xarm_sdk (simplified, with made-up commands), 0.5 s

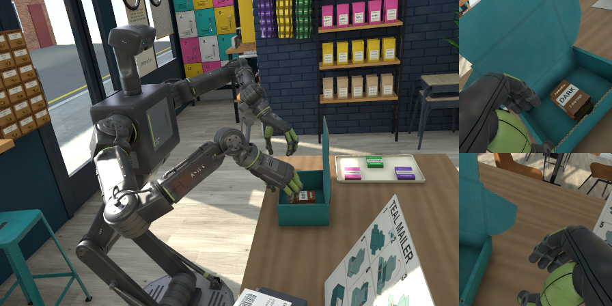R 548 -224 1015, 2 38 -92, 100 -9 -2, 39, tips 15 20 125, 21 74 126, 4 74 126, -12 74 121, -27 77 109. L 497 73 994, 1 -17 -99, -97 24 -5, 52, tips 15 -15 124, 21 -79 125, 4 -84 125, -12 -85 122, -27 -82 110. Base. Camera 692 -1099 1523, -28 87 -40, 96 26 -12
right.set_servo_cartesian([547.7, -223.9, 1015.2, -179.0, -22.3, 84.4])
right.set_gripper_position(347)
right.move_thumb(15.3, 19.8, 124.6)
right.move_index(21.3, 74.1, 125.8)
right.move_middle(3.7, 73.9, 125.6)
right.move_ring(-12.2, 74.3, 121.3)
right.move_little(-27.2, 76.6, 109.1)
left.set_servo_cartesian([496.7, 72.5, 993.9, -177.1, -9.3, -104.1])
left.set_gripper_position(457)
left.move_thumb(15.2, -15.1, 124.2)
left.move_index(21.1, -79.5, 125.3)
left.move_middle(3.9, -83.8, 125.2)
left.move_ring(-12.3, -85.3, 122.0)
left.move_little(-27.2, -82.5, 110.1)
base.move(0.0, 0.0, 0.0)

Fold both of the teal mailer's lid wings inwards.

right.set_servo_cartesian([647.7, -169.5, 1045.7, -178.8, -27.3, 78.5])
right.move_thumb(15.4, 19.5, 124.7)
right.move_index(21.3, 74.2, 125.8)
right.move_middle(3.7, 74.0, 125.6)
right.move_ring(-12.2, 74.4, 121.3)
right.move_little(-27.2, 76.8, 109.1)
left.set_servo_cartesian([528.3, 128.0, 1020.2, -177.4, -18.7, -86.5])
left.set_gripper_position(361)
left.move_thumb(15.3, -17.8, 124.3)
left.move_index(21.1, -74.1, 125.4)
left.move_middle(3.9, -76.3, 125.2)
left.move_ring(-12.3, -74.7, 122.0)
left.move_little(-27.3, -76.9, 109.5)
base.move(0.0, 0.1, 0.0)
